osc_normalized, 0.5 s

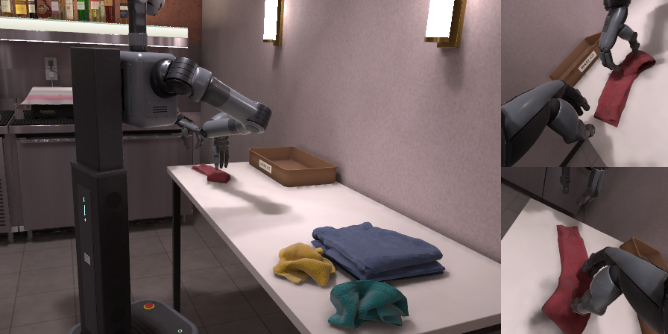R 473 58 861, -10 -10 -99, 72 68 -14, 56, tips 17 11 124, 27 83 124, 6 83 125, -16 83 121. L 493 277 909, 7 -6 -100, -74 67 -9, 28, tips 17 -25 124, 26 -69 125, 6 -69 124, -15 -69 121. Base. Camera -787 -1449 1367, 67 69 -25, 72 -69 4

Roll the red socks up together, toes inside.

[-0.105, -0.170, 0.001, 0.005, 0.004, -0.108, -0.16, 0.000, 0.000, 0.000, 0.000, 0.000, 0.000, 0.000, 0.000, 0.000, 0.000, 0.000, 0.000, -0.026, 0.042, 0.001, 0.000, -0.002, 0.024, 0.42, 0.000, 0.000, 0.000, 0.000, 0.000, 0.000, 0.000, 0.000, 0.000, 0.000, 0.000, 0.000, 0.121, 0.004, 0.114]
